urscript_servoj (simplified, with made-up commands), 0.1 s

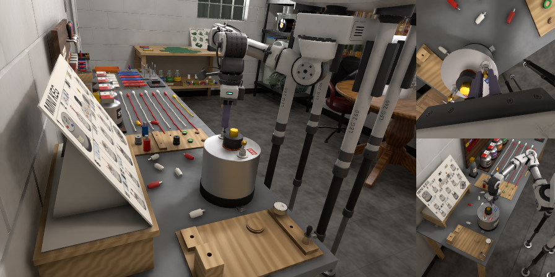R joints 72 100 -80 132 103 -90 101, 587 -28 213, 1 0 -100, -64 -77 -1, 13. Torso joints 657. Base. Camera 1104 533 518, -57 -70 -43, -80 60 7
servoj([1.2623, 1.7403, -1.4002, 2.3112, 1.8042, -1.5757, 1.7603])
rq_move(225)
set_torso([0.657])
set_base([0.000, 0.000, 0.0000])

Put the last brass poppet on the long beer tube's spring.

servoj([1.2606, 1.7364, -1.4080, 2.3118, 1.7961, -1.5723, 1.7613])
rq_move(231)
